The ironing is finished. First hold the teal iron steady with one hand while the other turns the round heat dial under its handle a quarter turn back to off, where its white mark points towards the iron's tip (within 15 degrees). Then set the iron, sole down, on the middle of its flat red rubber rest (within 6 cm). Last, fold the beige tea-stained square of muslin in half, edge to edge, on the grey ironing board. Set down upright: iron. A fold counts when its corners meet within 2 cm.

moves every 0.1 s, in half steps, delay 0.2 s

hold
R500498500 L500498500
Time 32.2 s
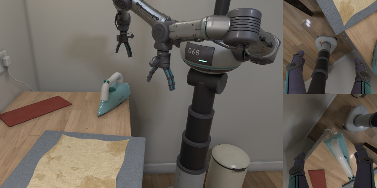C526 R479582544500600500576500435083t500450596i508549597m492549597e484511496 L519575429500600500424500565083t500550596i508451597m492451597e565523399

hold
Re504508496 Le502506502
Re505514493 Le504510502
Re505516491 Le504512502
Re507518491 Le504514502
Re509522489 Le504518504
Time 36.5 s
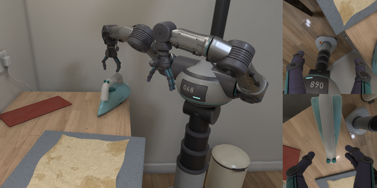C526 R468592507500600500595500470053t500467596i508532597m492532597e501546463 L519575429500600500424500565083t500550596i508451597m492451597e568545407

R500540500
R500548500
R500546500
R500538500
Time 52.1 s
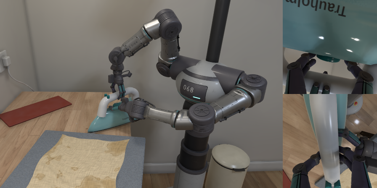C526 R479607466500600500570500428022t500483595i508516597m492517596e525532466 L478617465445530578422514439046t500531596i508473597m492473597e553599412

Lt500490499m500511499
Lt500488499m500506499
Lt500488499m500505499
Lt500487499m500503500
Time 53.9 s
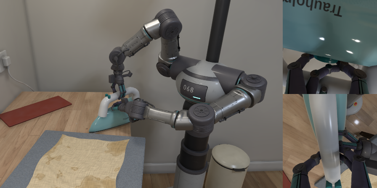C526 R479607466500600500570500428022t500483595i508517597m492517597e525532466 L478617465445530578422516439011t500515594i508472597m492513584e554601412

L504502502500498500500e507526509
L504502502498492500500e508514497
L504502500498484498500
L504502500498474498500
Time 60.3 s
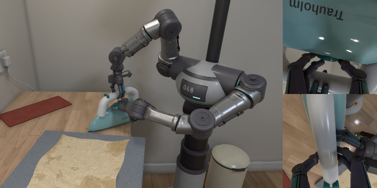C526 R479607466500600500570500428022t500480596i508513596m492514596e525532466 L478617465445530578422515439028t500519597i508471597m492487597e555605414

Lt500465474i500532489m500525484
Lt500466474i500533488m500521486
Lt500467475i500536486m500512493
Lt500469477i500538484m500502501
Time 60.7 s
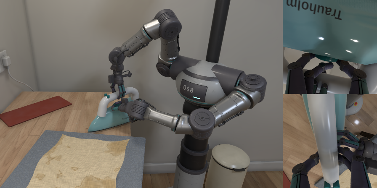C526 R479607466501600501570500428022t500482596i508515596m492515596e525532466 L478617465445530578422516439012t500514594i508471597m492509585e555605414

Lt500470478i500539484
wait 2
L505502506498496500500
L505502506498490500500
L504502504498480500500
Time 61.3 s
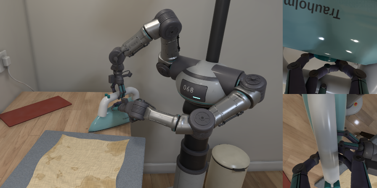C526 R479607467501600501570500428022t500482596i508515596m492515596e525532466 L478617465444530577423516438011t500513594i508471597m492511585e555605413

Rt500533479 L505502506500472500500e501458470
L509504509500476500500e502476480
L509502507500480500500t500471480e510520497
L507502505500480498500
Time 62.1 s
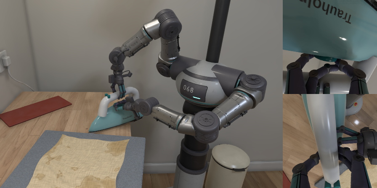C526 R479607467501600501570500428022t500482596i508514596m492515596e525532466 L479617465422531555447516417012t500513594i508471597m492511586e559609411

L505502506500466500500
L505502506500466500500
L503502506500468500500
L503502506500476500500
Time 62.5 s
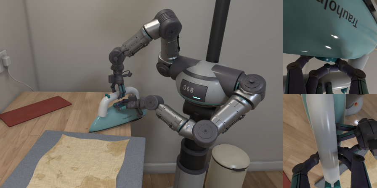C526 R479607467500600501570500428022t500482596i508514596m492515596e525532466 L479617465410531531472516405011t500513594i508470597m492511586e561620420

L502502504500484500500
hold
hold
Lt500475485i500533489
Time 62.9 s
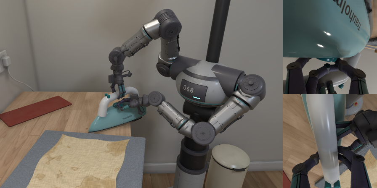C526 R479607467500600500570500428022t500482596i508514596m492515596e524532466 L480617465407531520484516403011t500513594i508470597m492510586e562622425

Lt500489496i500514499
Lt500501500i500500501m500499500
Li500499500
hold
Lt500499500i500499500m500498501
Lt500502500i500497500m500496502
Lt500507500i500494500m500487505
Lt500513501i500491500m500476509
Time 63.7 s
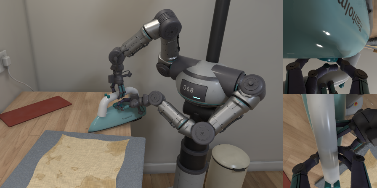C526 R479607467500600500570500428022t500482596i508514596m492515596e524532466 L480617465407531520484516402017t500517595i508468597m492508587e562622425

Lt500519501i500489500m500469509
Lt500522500i500491500m500470506
Lt500522499i500495499m500479502
Lt500505500i500499500m500488500
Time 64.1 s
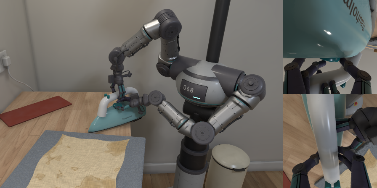C526 R479607466500600500570500428021t500482596i508515596m492515596e524532466 L480617465407531520484516402053t500533596i508456597m492480597e562623426

Lt500496501i500502500
L502498500t500493501i500503500m500497500
L506496499500506500500i500503500
L512492497500516500500i500503500
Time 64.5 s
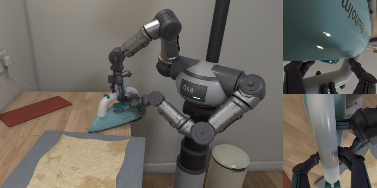C526 R479607466500600500570500428022t500482596i508515596m492515596e525532466 L480617465407531520484516402062t500536596i508457597m492468597e562623426

L521488492500522500500i500503500
L529482487498528496500i500503500
L536474480495530490500i500503500
L540466474495528486500i500503500
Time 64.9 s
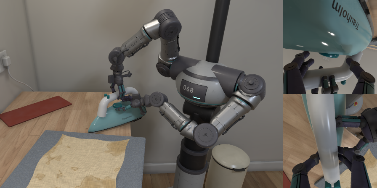C526 R479607466500600500570500428022t500482596i508515596m492515596e524532466 L484615464412532534469515406059t500534596i508460597m492467597e563620417

L537458472490526483500i500503500
L532454473488522479500i500503500
L524458476488516479500i500503500
L518466482490512483500i500503500
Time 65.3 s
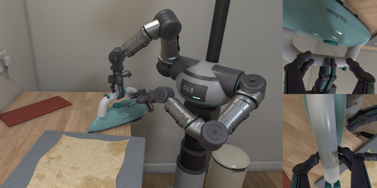C526 R479607466500600500570500428022t500482596i508515596m492515596e524532466 L492606458425546547454514412057t500534596i508464597m492467597e563607403

L511480491495506488500
L506492497498502496500
hold
Rt500533478i500477489m500476488 L500500500
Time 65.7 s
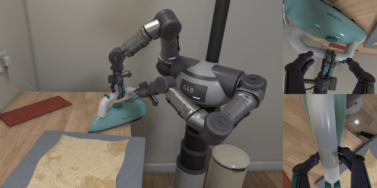C526 R479607466500600500570500428022t500482596i508515596m492515596e524532466 L495602456432554549450514415056t500534596i508466597m492467597e562600400

R502494500 L502500500t500499500i500501500m500501500
R500488500 L515496488t500496500i500505500m500504500
R494480503 L532490473t500492500i500508500m500508500
R480472506500498500500 L550484459t500490500i500511500m500510500
R467468509500494500500 L561480450t500498500i500503500m500502500
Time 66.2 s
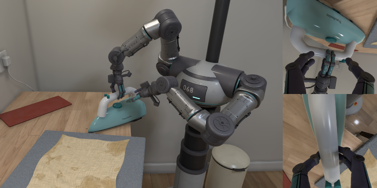C526 R478606466500600500570500428022t500483596i508516597m492516597e525532466 L498601453432554549450514415049t500531596i508470597m492471597e565600398

R449466513500490502500t500532479i500475487m500474486e462496520 L567480443t500485497i500512498m500511498
R433470515498486502500e447504517 L571480441t500499500i500502500m500502500
R425480517498484500500e440520504 L571480443t500499500i500501500
R422488520500484500500e437532494 L571480441t500502501i500499500m500499500
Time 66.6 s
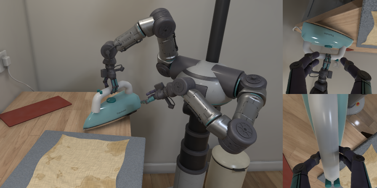C526 R465600469501600500576499435022t500483596i508516597m492516597e517532469 L514596439432554549450514414030t500521595i508480596m492479597e579599388

R422494520500484502500e435538496 L569480443e590480471
R424496519500484502500e434538504 L567480445e594464475
R424500519500484502500e433542511 L556482454e587460484
R423502518500486502500e433546519 L543486466e568468493
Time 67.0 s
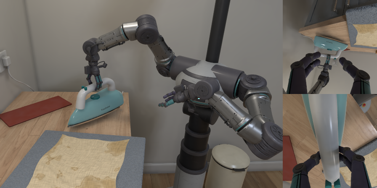C526 R447601474501600500583499444022t500483596i508516597m492516597e502540469 L529592427432554549450514414032t500522596i508479596m492479596e599594381

R429504517500486502500 L524492480e538484498
R439504516500488502500
R459504510500492502500e463536516
R478506504500494502500e478528502
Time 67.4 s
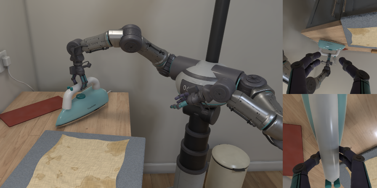C526 R434603477501600500588500452022t500483596i508516597m492516597e489550474 L533591423432554549450514415032t500522596i508479596m492479596e608590380

R492504501
R498502500
R500498500498500500500
hold
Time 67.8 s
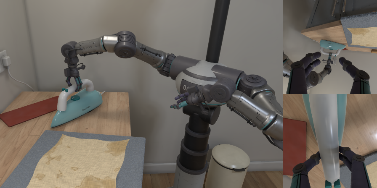C526 R431606478500600500589500454022t500483596i508516597m492516597e486555475 L533591423432554549450514415032t500522596i508479596m492479596e608590380

hold
hold
hold
hold
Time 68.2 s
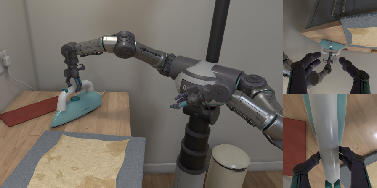C526 R430606478500600500589500454022t500483596i508516597m492516597e485555475 L533591423432554549450514415032t500522596i508479596m492479596e608590380

hold
hold
R502500500t500518492i500486495m500486494
Rt500501500i500499500m500499500
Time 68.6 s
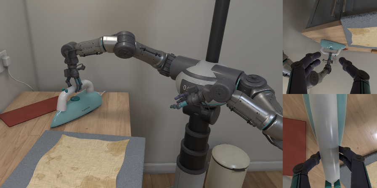C526 R430606478500600500589500454022t500483596i508516597m492516597e485555475 L533591423432554549450514415032t500522596i508479596m492479596e608590380

Rt500499500i500501500m500501500 L502500500
Ri500501500 L502500500
Rt500501500i500501500m500501500
Rt500501500i500501500m500501500
Rt500497499i500505500m500505500
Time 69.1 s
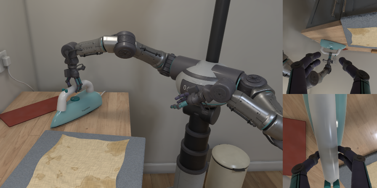C526 R431606478500600500589500454027t500479596i508518597m492518597e485555475 L533591423432554549450514415032t500522596i508479596m492479596e608590380

Rt500492499i500509500m500509500
Rt500488499i500511500m500511500
Rt500493500m500508500
hold
Rt500501501
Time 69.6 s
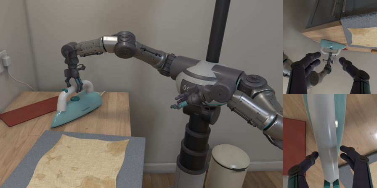C526 R431606478500600500589500454047t500469595i508527597m492528597e485555475 L533591423432554549450514415032t500522596i508479596m492479596e608590380

R500500500501500506500
R502500500501498514500t500501500
R502498500500494524500
R502498500499494530500
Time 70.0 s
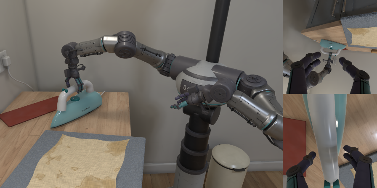C526 R431606478497600500589503454048t500470596i508529597m492529597e487553473 L533591423432554549450514415032t500522596i508479596m492479596e608590380

R502500500501494534500
R502500500501494534500
R502500500499494534500
R502500502499494534500
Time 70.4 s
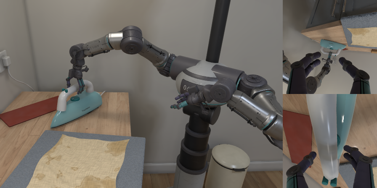C526 R431606477471596499587526459048t500470596i508529597m492529597e495547469 L533591423432554549450514415032t500522596i508479596m492479596e608590380

R502500502501494536500
R502500502501494536500
R500502502501494534500
R500504504501494534500
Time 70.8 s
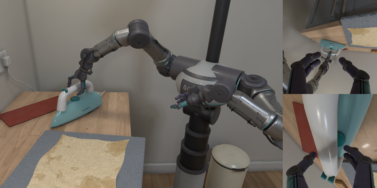C526 R431607477449586498580546463048t500470596i508529597m492529597e500540472 L533591423432554549450514415032t500522596i508479596m492479596e608590380

R502502504501494532500e472478627
R502498502501496528500e474500601
R500496498500496520500
R498496498501498510500
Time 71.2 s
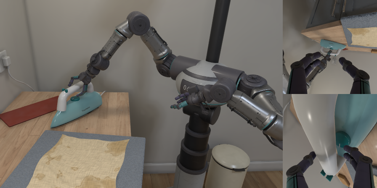C526 R431607478430572495569565467048t500470596i508529597m492529597e495535495 L533591423432554549450514415032t500522596i508479596m492479596e608590380

hold
R500500502
hold
hold
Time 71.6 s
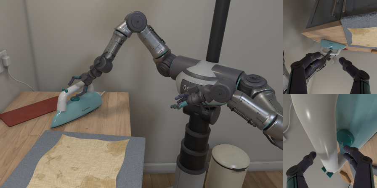C526 R431607478426567494564569468048t500470596i508529597m492529597e494536498 L533591423432554549450514415032t500522596i508479596m492479596e608590380

hold
Rt500502500i500499500m500499500
Rt500505500i500496500m500495500
hold
Rt500505500i500495500m500495500
Rt500505500i500495500m500495500
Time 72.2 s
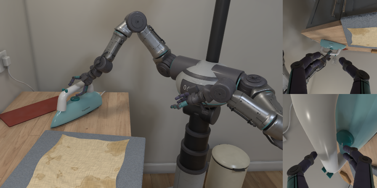C526 R431607478426567494565569468040t500474596i508526597m492525597e494536498 L533591423432554549450514415032t500522596i508479596m492479596e608590380

Rt500505500i500495500m500495500
Rt500505500i500495500m500495500
Rt500505500i500494500m500495500
Rt500499500i500494500m500495500
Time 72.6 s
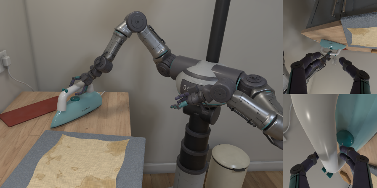C526 R431607478426567494564569468031t500479596i508521597m492521597e494536498 L533591423432554549450514415032t500522596i508479596m492479596e608590380

Rt500499500i500494500m500494500
Ri500494500m500494500
Ri500494500m500500499
Rt500507498i500494498m500494498
Rt500521493i500485494m500484494
Rt500531484i500477487m500475488
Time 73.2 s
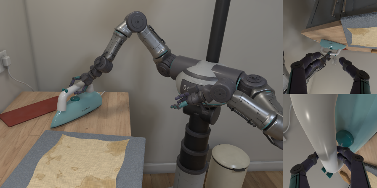C526 R431607478426567494565569468026t500478596i508515598m492517597e494536498 L533591423432554549450514415032t500522596i508479596m492479596e608590380

Rt500532481i500474485m500473486
Rt500532480i500473484m500472485
Rt500531481i500474485
hold
hold
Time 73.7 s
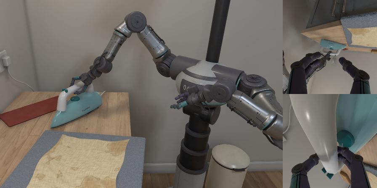C526 R430607478426567494565569468022t500481595i508513597m492516596e494536498 L533591423432554549450514415032t500522596i508479596m492479596e608590380

R502486500
R498474500
R488460503t500529482i500472484m500470485
R480452506t500528483i500471483m500469483
R463458508
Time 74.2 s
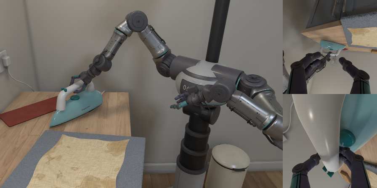C526 R428602478426567494565569468022t500484595i508516597m492518597e496534496 L533591423432554549450514415032t500522596i508479596m492479596e608590380

R447462511
R433474515
R425484515500498502500
R423494516
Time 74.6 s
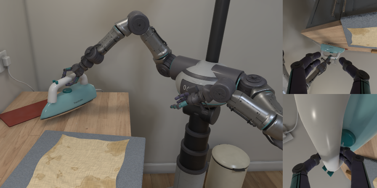C526 R415597481426567494565569468022t500484595i508516597m492518597e495537486 L533591423432554549450514415032t500522596i508479596m492479596e608590380

R425498515
R427500515500498502500
R429502515
R439502512
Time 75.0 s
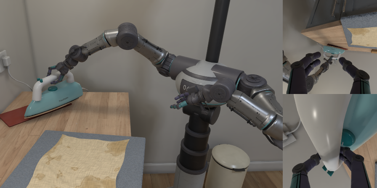C526 R400598484426567494566569469022t500484595i508516597m492518597e484551481 L533591423432554549450514415032t500522596i508479596m492479596e608590380

R457498508
R478492502498498502500
Rt500527484i500469482m500468482
hold
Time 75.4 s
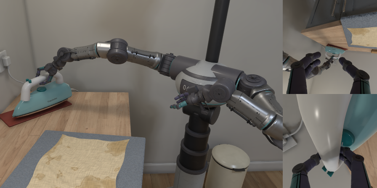C526 R390600486426567493566569469022t500484595i508516597m492518597e477565485 L533591423432554549450514415032t500522596i508479596m492479596e608590380

hold
hold
hold
hold
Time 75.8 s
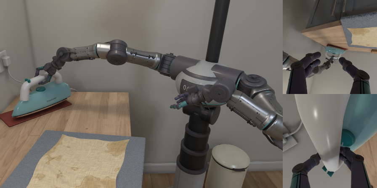C526 R390600486426567493566569469022t500484595i508516597m492518597e477566486 L533591423432554549450514415032t500522596i508479596m492479596e608590380

hold
hold
hold
hold
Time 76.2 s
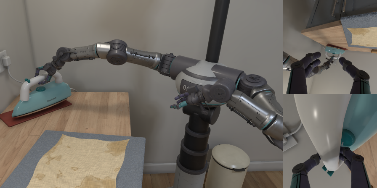C526 R390600486426567493565569469022t500484595i508516597m492518597e477565486 L533591423432554549450514415032t500522596i508479596m492479596e608590380

hold
hold
hold
R502498500
R500504500496500502500
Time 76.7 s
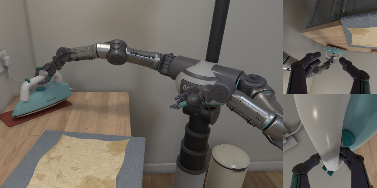C526 R390600486426567492565569469022t500484595i508516597m492518597e477565486 L533591423432554549450514415032t500522596i508479596m492479596e608590380

R498508502494500503500t500527485
R500510502496500502500
R502510500498500502500
R502506500
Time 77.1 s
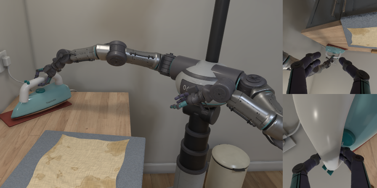C526 R389603486425566491565569467022t500484595i508515597m492518597e476567486 L533591423432554549450514415032t500522596i508479596m492479596e608590380

R502502500
R502502500
R502502498
hold
